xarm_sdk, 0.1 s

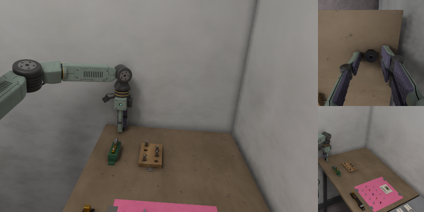R 486 578 821, 0 0 -100, -16 99 0, 40. Base. Camera 823 -473 1355, -15 92 -36, 98 19 7
arm.set_servo_cartesian([485.6, 577.7, 820.8, -180.0, -0.3, -171.1])
arm.set_gripper_position(283)
base.move(0.0, 0.0, 0.0)

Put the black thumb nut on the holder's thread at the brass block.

arm.set_servo_cartesian([485.5, 578.3, 821.7, -180.0, -0.3, -171.1])
arm.set_gripper_position(106)
base.move(-0.1, -0.2, 0.0)
